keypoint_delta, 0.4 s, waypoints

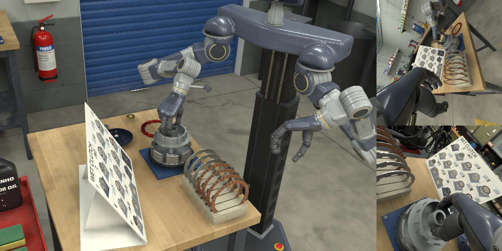R -13 816 1279, 0 100 0, -55 0 -83, 34, tips 15 22 125, 24 71 126, 7 71 126, -10 43 57, -22 42 51. L 322 679 970, -27 93 -25, 82 8 -57, 40, tips 15 -19 124, 21 -74 126, 4 -75 125, -12 -75 122, -28 -77 109. Base. Camera 950, 3 53 85, 100 -5 0

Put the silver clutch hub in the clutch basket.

R500514501490500486506499512t501510498i499496499m500496498r500499502l501499502 L500500500504500498497500503t500499500i500500500m500501500l500500500 B500500500
